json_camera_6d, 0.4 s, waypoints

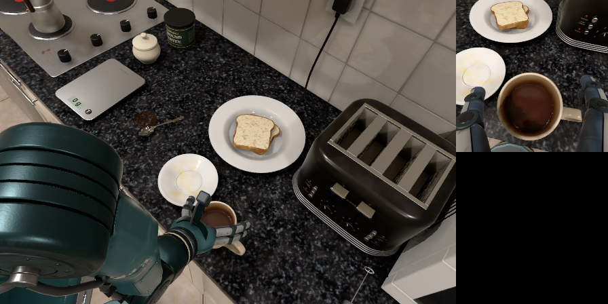R -22 124 609, 41 -18 89, 87 39 -32, 106, tips 0 -63 122, 10 62 124, -10 62 123. Camera 697, 5 -56 -83
{"arm": {"position": [-0.022, 0.124, 0.609], "rotation": [0.289, -0.903, -0.319, 0.865, 0.389, -0.316], "gripper": 0.106, "thumb": [0.000, -0.063, 0.122], "index": [0.010, 0.062, 0.124], "middle": [-0.010, 0.062, 0.123]}}

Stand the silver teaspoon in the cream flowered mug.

{"arm": {"position": [-0.034, 0.093, 0.609], "rotation": [0.212, -0.923, -0.322, 0.923, 0.297, -0.245], "gripper": 0.079, "thumb": [0.000, -0.048, 0.122], "index": [0.010, 0.045, 0.123], "middle": [-0.010, 0.044, 0.123]}}
